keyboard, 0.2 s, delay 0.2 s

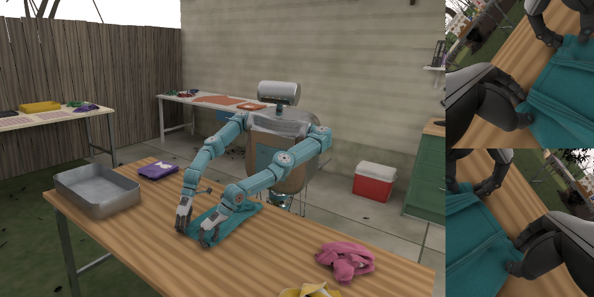R -149 759 1064, 0 100 0, -37 0 -93, 27, tips 15 26 124, 21 69 125, 4 68 125. L -38 759 974, 0 100 0, 85 0 53, 27, tips 15 -26 124, 21 -67 125, 4 -68 125. Base. Camera 1576, 1 34 94, 100 -2 0

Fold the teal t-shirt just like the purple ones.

R> x19 thumb 0 1 -1 index 0 -1 0 middle 0 -1 0 L> x18 index 0 1 0
